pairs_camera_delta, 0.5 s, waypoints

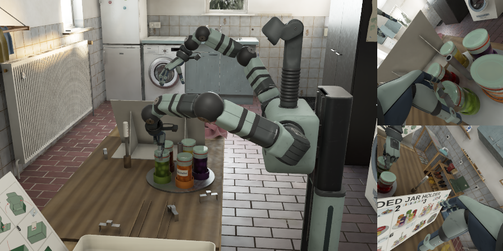R -73 -195 1804, 0 95 31, -94 10 -32, 81, tips 13 -10 103, 18 89 104, 3 90 105, -11 90 102. L -106 99 1537, 3 96 29, -9 29 -95, 56, tips 13 7 104, 13 -86 105, 5 -37 56, -8 -35 49. Base. Camera 720, 0 -95 -31

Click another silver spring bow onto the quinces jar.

R: position x=+0 y=+0 z=+0 thumb thumb_x=+0 thumb_y=+0 thumb_z=+0 index index_x=+0 index_y=+0 index_z=+0 | L: position x=+2 y=-30 z=-11 rotation rx=-0.1 ry=+1.7 rz=+0.5 grip=-1 thumb thumb_x=-1 thumb_y=+1 thumb_z=+0 index index_x=+0 index_y=+0 index_z=+0 middle middle_x=+0 middle_y=+1 middle_z=+5 ring ring_x=+0 ring_y=+1 ring_z=+6 | base forward=+0 left=+0 turn_left=+0.0
